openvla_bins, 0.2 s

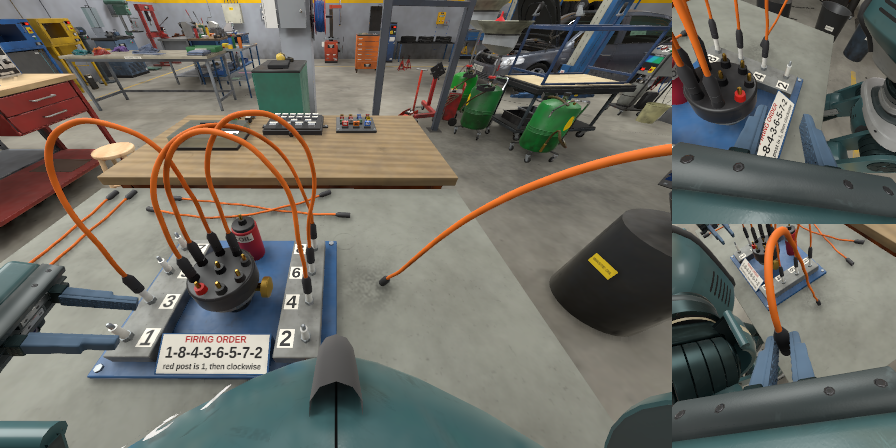R 288 34 117, -67 29 69, 41 -63 66, 15. L -281 125 287, 86 26 44, 17 66 -73, 40. Base. Head 0 43. Camera 465, 0 -73 -68

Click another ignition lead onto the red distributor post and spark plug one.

128 128 128 128 128 128 0 128 128 128 128 128 128 93 116 132 128 128 128
